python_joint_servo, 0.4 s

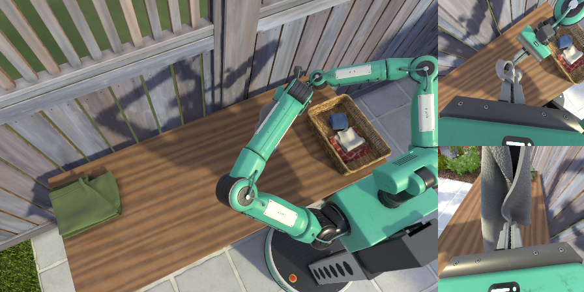R joints 128 16 -130 95 17 31 73, 587 103 1167, -1 85 -53, 94 20 29, 3. L joints 145 41 -108 106 -61 76 -165, 533 144 1330, 39 -20 -90, -70 -70 -15, 3. Torso joints 639. Base. Camera 46 667 2326, 39 -19 -90, -43 -90 1
right.servo_j([2.235, 0.284, -2.277, 1.656, 0.304, 0.539, 1.280])
right.gripper.move(0.003)
left.servo_j([2.525, 0.713, -1.894, 1.844, -1.069, 1.334, -2.880])
left.gripper.move(0.003)
torso.move(0.639)
base.move(0.000, 0.000, 0.000)

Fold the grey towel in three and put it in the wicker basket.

right.servo_j([2.329, 0.225, -2.352, 1.554, 0.150, 0.763, 1.387])
right.gripper.move(0.000)
left.servo_j([2.553, 0.720, -1.911, 1.885, -1.017, 1.364, -2.839])
left.gripper.move(0.001)
